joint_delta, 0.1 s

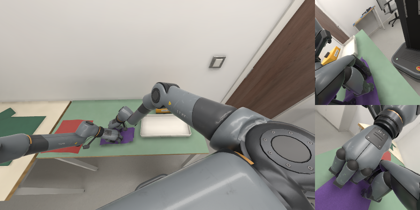R joints 81 4 -139 57 52 12 57, 543 123 17, 0 -1 -100, 26 96 -1, 23, tips 16 26 123, 25 66 124, 6 66 124, -13 40 67. L joints 70 47 -127 75 -4 35 46, 467 141 17, 2 -1 -100, 27 96 -1, 19, tips 17 -28 124, 25 -64 125, 6 -64 125, -13 -41 66. Torso joints 769. Base. Camera 117 -29 738, 59 -23 -77, -36 -93 0

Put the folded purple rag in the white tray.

R498492487489503508508493t500503500i500497500m500496500r500501500 L498496498493501501500490t500495500i499507500m500505500r500500500 T499 B500500500
